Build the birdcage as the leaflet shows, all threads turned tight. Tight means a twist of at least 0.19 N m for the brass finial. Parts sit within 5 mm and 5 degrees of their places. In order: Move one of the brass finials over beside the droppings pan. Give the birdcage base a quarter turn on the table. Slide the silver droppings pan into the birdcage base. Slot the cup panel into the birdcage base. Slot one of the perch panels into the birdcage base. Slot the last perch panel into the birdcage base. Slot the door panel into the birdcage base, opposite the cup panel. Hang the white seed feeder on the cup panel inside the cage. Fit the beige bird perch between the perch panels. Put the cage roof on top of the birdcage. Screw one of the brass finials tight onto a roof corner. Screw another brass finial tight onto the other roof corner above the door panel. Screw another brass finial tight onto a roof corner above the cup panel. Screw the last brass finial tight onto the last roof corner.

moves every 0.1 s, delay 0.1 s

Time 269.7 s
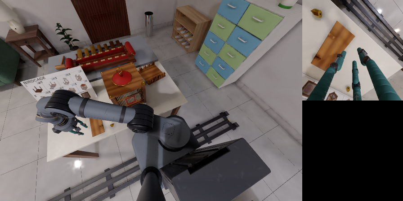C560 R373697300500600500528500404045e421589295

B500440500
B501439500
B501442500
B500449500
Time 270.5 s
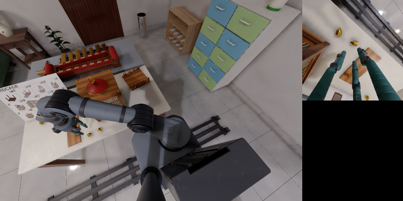C560 R372697300499600500528500404045e420589295

hold
hold
hold
hold
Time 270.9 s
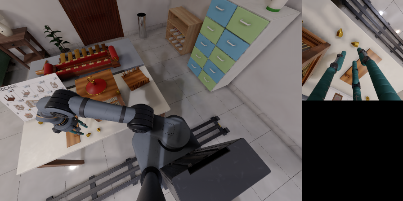C560 R373697300500600500528500404045e421589295

hold
hold
R499502500
R498505500
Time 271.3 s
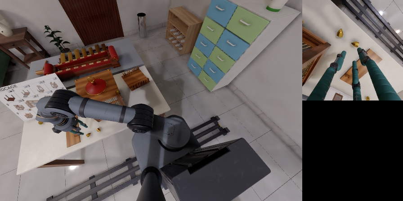C560 R373697300500600500527500404046e421589295

R497509501
R496512501
R496511500
R498507500
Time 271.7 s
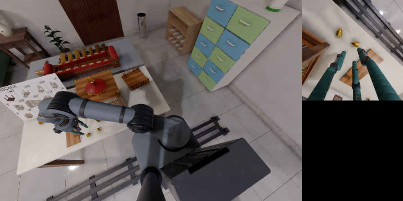C560 R372700301500600500527500404045e419592295

R499503500
hold
hold
hold
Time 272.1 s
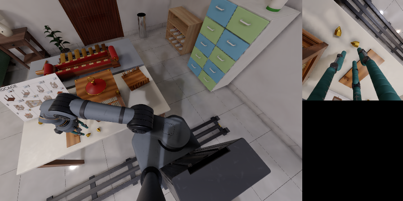C560 R371703301500600500527500404046e419594295

hold
R502502499
R505504497
R510508495
R514513493
R514516493
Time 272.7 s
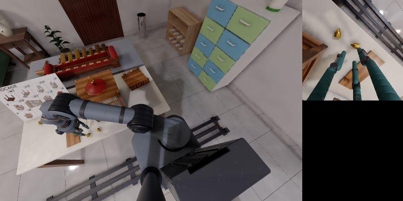C560 R373704299499600500527500404045e419594294

R511517494499499499500
R507517496
R503516499500500500500
R500511500
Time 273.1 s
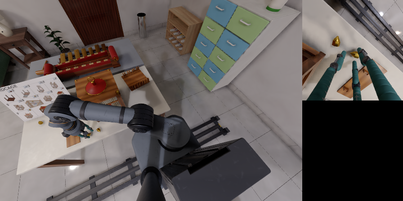C560 R378712297500600499528499404045e418596294

R500507500
hold
hold
R500500500500500500481
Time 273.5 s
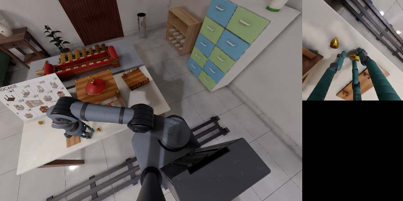C560 R378715297500600500528500404045e418598293

hold
hold
hold
hold
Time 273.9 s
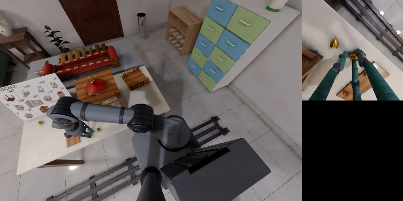C560 R378715297500600500528500404032e418598293

hold
R500500500500500500495
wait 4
R500497500
R500492500
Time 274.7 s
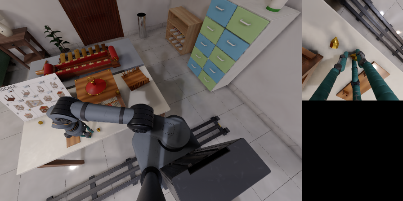C560 R378715297500600500528500404031e418598293

R500483501
R501474502501498498500
R503462504505495495500
R504451506509493492500
